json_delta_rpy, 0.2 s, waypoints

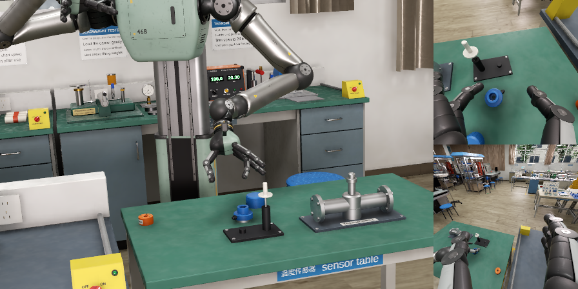R 508 -78 1427, 68 67 -29, 71 -70 7, 126, tips 0 -75 145, 23 74 147, 0 74 147, -23 74 147. L 506 306 939, 68 19 -71, 21 -97 -6, 77, tips 0 48 145, 23 -102 129, 0 -47 146, -23 -103 129. Base. Camera 2204 686 1437, -95 -23 -23, -22 97 -5

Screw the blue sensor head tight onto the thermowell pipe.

{"right": {"position": {"x": 0.5, "y": -0.6, "z": -0.2}}, "left": {"position": {"x": -31.1, "y": 11.5, "z": -22.8}, "rotation": {"roll": -0.3, "pitch": 0.1, "yaw": 0.1}, "grip": 0.62, "thumb": {"thumb_x": 0.0, "thumb_y": 0.4, "thumb_z": 0.0}, "index": {"index_x": 0.0, "index_y": 0.0, "index_z": -0.1}, "middle": {"middle_x": 0.0, "middle_y": 0.5, "middle_z": 0.1}, "ring": {"ring_x": 0.0, "ring_y": -0.3, "ring_z": -0.2}}, "base": {"forward": -0.5, "left": 0.3, "turn_left": 0.0}}
